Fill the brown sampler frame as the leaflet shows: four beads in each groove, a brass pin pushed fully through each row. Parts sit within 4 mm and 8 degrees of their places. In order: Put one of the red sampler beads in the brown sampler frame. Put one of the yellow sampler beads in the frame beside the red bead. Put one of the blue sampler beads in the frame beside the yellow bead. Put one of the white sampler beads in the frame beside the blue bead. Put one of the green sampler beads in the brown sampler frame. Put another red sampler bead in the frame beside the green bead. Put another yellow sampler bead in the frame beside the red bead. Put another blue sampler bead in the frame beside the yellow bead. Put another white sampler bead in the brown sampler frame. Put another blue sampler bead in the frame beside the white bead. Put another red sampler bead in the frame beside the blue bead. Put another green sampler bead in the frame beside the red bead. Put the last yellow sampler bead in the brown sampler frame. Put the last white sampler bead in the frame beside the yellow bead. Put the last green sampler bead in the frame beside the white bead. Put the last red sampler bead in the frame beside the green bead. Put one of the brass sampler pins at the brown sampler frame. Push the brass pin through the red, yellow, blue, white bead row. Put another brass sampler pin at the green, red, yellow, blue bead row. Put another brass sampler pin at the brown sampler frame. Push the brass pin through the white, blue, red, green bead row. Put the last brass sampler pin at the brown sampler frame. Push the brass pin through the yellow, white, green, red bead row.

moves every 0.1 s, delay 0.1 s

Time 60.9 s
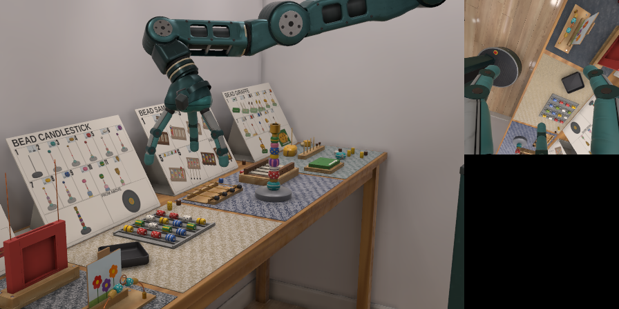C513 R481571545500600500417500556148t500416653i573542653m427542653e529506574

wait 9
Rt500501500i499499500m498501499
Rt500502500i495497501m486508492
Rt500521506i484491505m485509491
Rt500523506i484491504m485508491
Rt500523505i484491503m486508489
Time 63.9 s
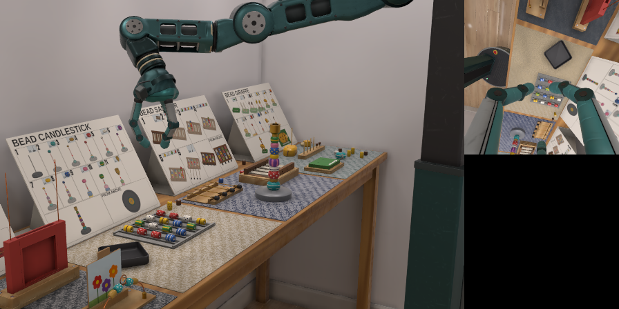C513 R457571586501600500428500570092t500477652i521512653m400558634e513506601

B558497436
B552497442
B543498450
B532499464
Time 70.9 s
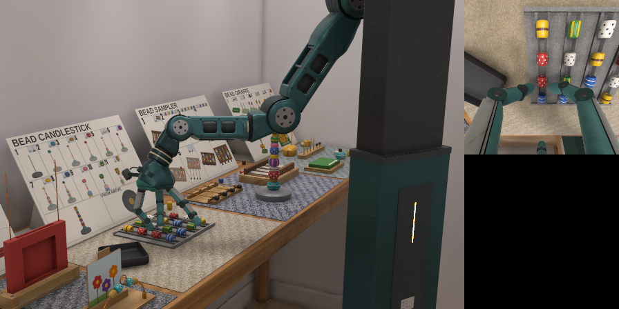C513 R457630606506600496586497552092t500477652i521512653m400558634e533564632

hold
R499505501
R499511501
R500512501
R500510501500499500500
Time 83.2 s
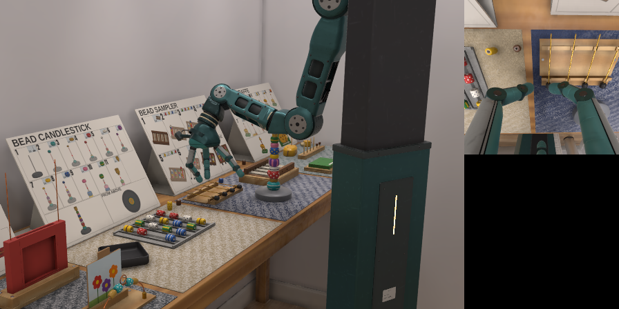C513 R484620684506600498585496552092t500476652i520511652m400558634e552575664

hold
hold
hold
R496500493 B500500500
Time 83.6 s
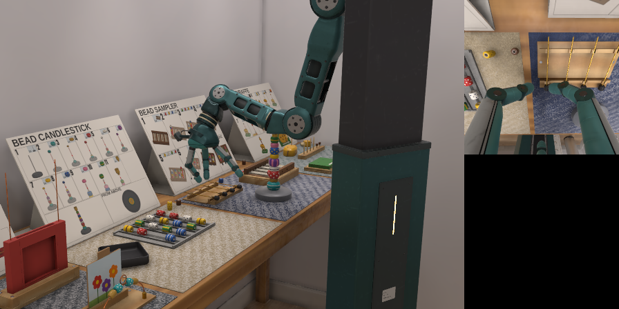C513 R484621685507600497586496552092t500476652i520511652m400558634e552575665

R490501487
R483502477
R479501468
R476501461
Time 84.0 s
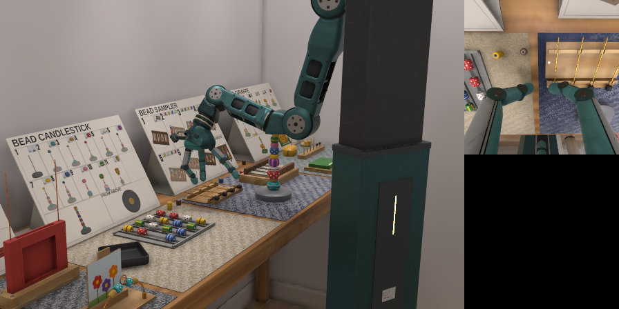C513 R480621679507600497586496552092t500476652i520511652m400558634e550574663

R474501459
R473501459
R473500459499500501500
R473500459
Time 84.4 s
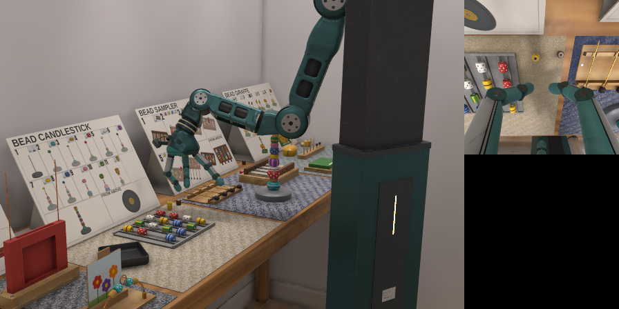C513 R467621660507600497585495552092t500476652i520511652m400558634e541572659

R473500459
R473500458
R473501458
R473502459
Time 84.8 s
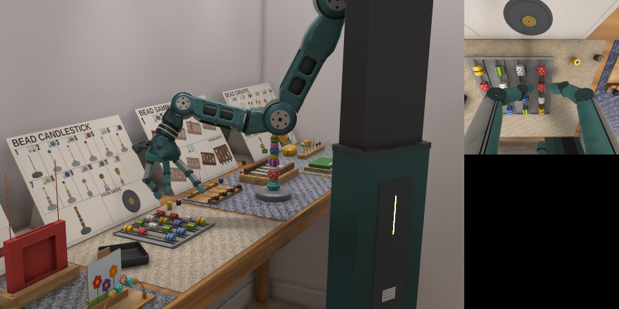C513 R457622644507600497586495552092t500476652i520511652m400558634e533569655

R473502460
R473503459
R474506460
R480511469
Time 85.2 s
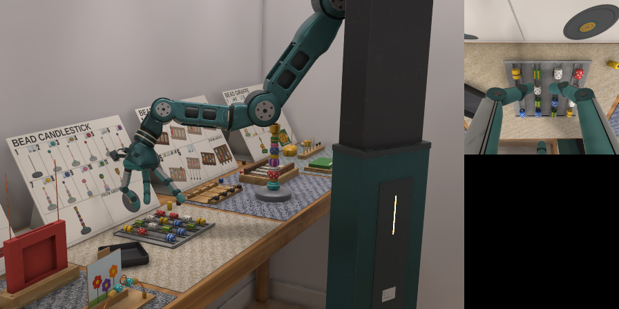C513 R444623626507600497586495552092t500476652i520511652m400558634e520562647

R487514479
R494513490
R498509498
hold
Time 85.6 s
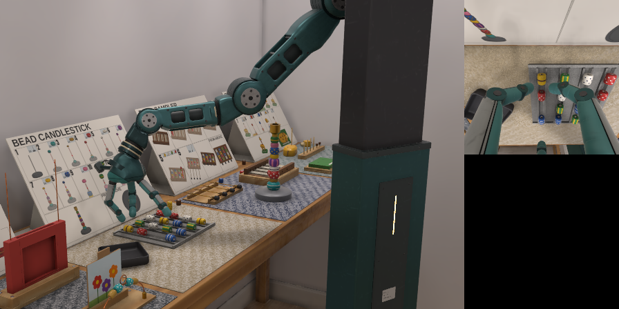C513 R438628616507600497586495552092t500476652i520511652m400558634e511553642

hold
hold
hold
hold
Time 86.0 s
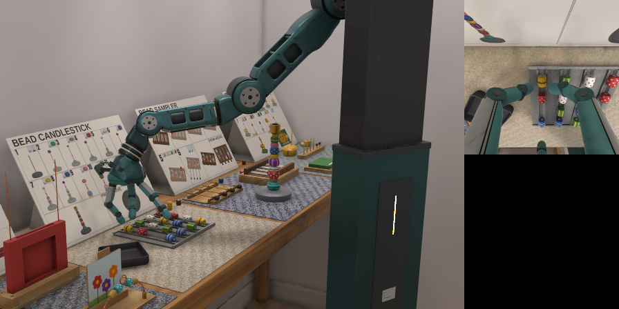C513 R438629616507600497586496552092t500476652i520511652m400558634e511553642

R501506501500500501500
R501512501
R501513500
R499510500
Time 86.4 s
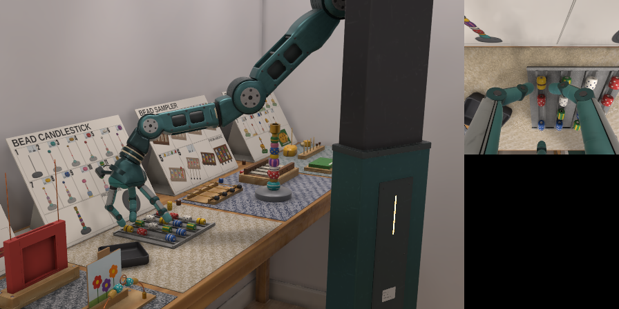C513 R438632617506600497586497552092t500476652i520511652m400558634e511553642

R499508500499499500500
R500505500
hold
hold
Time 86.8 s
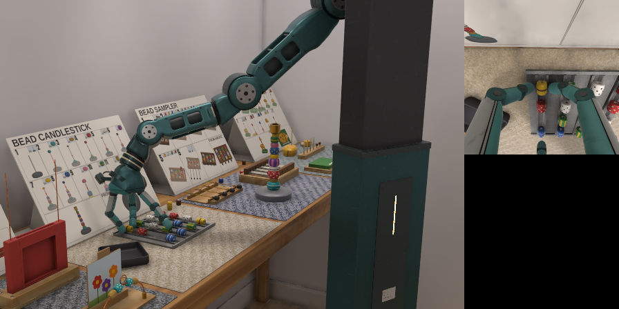C513 R438636616506600496585497552092t500476652i520511652m400558634e509551641

hold
Rt500505500i497498500
hold
Rt500505500
Ri497498500
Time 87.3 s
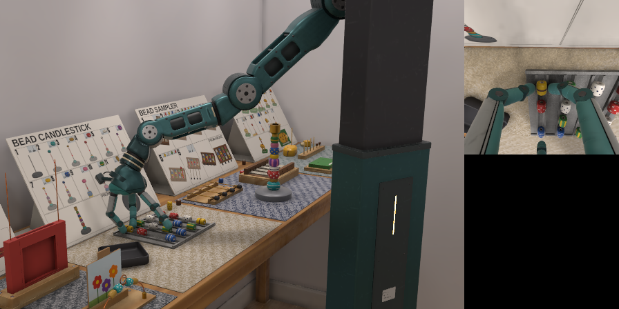C513 R438636617506600496585497552088t500480652i518510652m400558634e509551641

Ri497498500
Rt500501500i497498500
Rt500502500i497498500
Rt500503500
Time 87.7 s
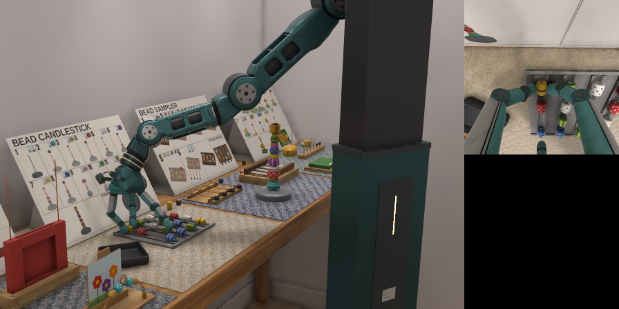C513 R438636617506600496585497552085t500481653i516509653m400558634e509551641

Rt500504499i497498500
Ri496498500
Rt500503498i495497499
Ri494496497
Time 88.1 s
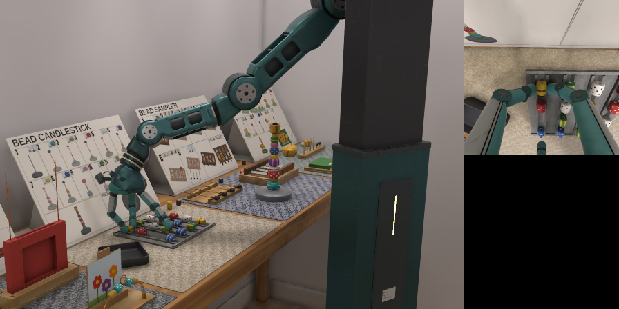C513 R438635617506600496585497552084t500483653i516509654m400558634e509551641

R500499500
R500490500
R500479501
R505471508
